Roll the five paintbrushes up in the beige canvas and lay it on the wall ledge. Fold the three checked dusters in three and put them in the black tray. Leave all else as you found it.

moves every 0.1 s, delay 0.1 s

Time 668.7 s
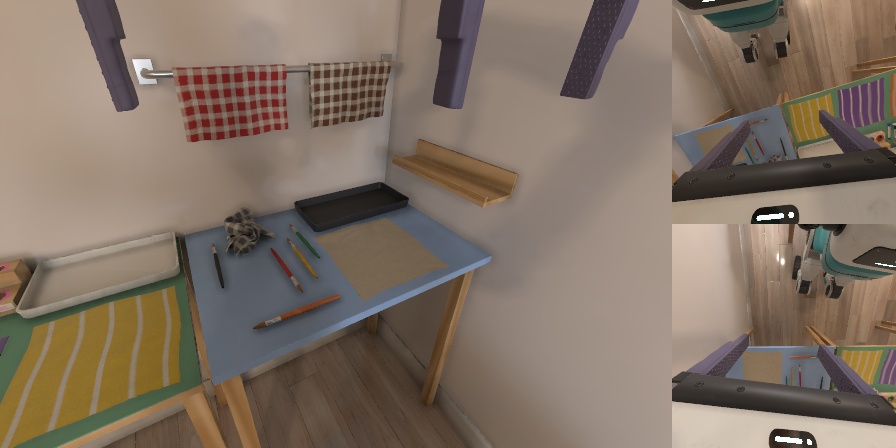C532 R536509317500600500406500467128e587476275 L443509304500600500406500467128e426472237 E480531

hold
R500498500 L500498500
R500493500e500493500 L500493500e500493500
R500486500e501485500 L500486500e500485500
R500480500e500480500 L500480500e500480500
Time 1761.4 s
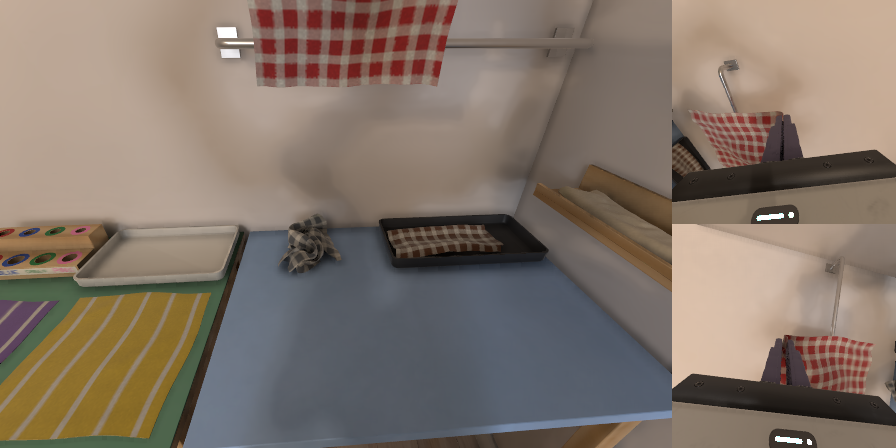C532 R528447351522510597501599489008e574482274 L476447347514510599499401510002e419498287 E500532

hold
hold
hold
hold
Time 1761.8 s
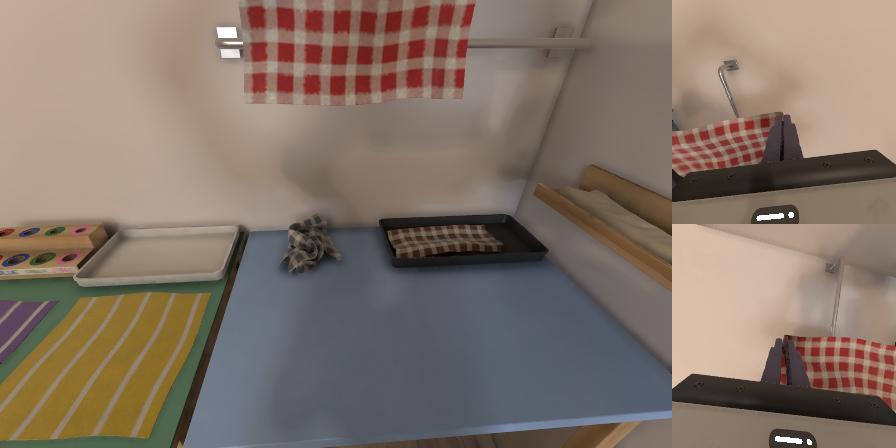C532 R528447351522510597501599489008e574482274 L476447347514510599499401510002e419498287 E500532

hold
hold
hold
hold
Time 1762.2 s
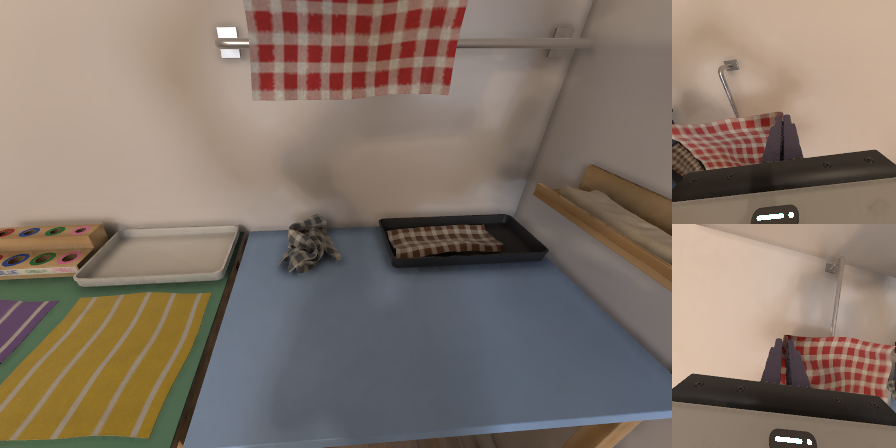C532 R528447351522510597501599489008e574482274 L476447347514510599499401510002e419498287 E500532

hold
hold
hold
hold
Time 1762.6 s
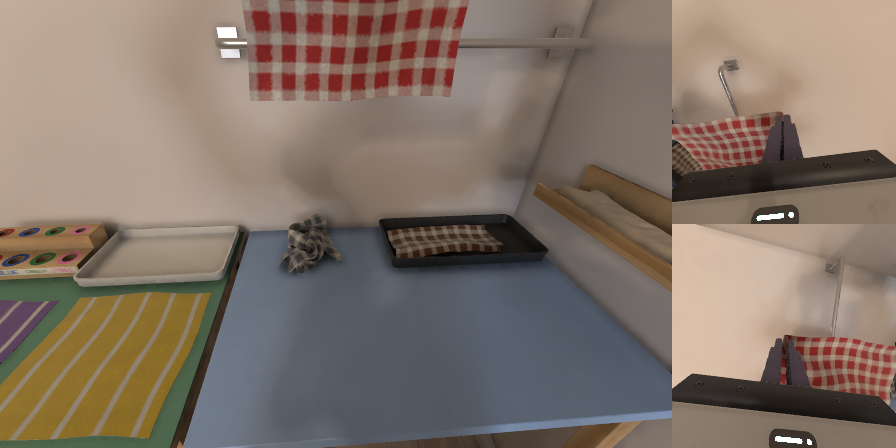C532 R528447351522510597501599489008e574482274 L476447347514510599499401510002e419498287 E500532

hold
hold
hold
hold
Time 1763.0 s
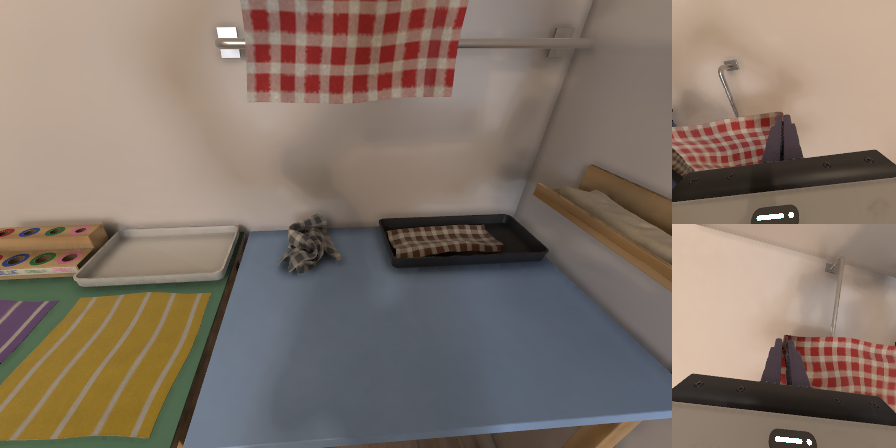C532 R528447351522510597501599489008e574482274 L476447347514510599499401510002e419498287 E500532

hold
hold
hold
hold
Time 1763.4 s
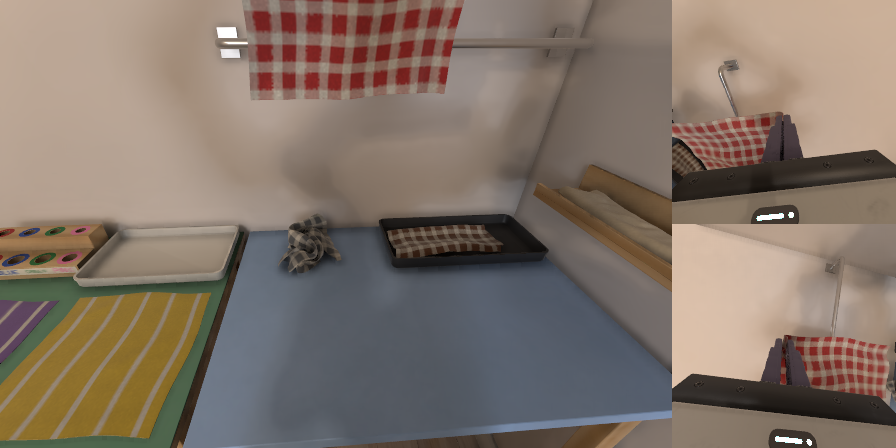C532 R528447351522510597501599489008e574482274 L476447347514510599499401510002e419498287 E500532

hold
hold
hold
hold
